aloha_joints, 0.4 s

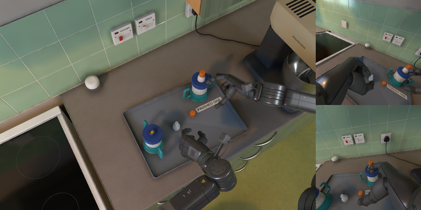R joints 134 90 -122 118 67 -51 91, 487 -384 185, 44 52 -73, 77 -64 1, 88, tips 15 -5 124, 24 99 125, 6 99 125, -10 40 66, -21 39 59. L joints 97 -2 -83 102 39 -88 142, 448 -205 205, 29 -67 -68, -92 -40 0, 11, tips 15 -28 123, 16 -65 124, 6 -44 74, -10 -40 65, -21 -40 59. Torso joints 296. Base. Camera 296 130 1137, 31 -32 -90, -77 -64 -3
[1.688, -0.032, -1.445, 1.778, 0.686, -1.535, 2.486, 0.11, 0.015, -0.028, 0.123, 0.016, -0.065, 0.124, 0.006, -0.044, 0.074, -0.010, -0.040, 0.065, -0.021, -0.040, 0.059, 2.340, 1.563, -2.128, 2.060, 1.169, -0.882, 1.596, 0.92, 0.015, -0.005, 0.124, 0.024, 0.099, 0.125, 0.006, 0.099, 0.125, -0.010, 0.040, 0.066, -0.021, 0.039, 0.059, 0.296, 0.000, 0.000, 0.000]

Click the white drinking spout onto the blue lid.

[1.588, -0.071, -1.593, 1.570, 0.579, -1.388, 2.517, 0.18, 0.015, -0.024, 0.125, 0.015, -0.070, 0.126, 0.006, -0.044, 0.074, -0.010, -0.040, 0.066, -0.021, -0.039, 0.060, 2.327, 1.611, -2.141, 2.044, 1.173, -0.821, 1.573, 0.93, 0.015, -0.005, 0.124, 0.024, 0.098, 0.125, 0.006, 0.098, 0.125, -0.010, 0.040, 0.066, -0.021, 0.039, 0.060, 0.298, 0.000, 0.000, 0.000]
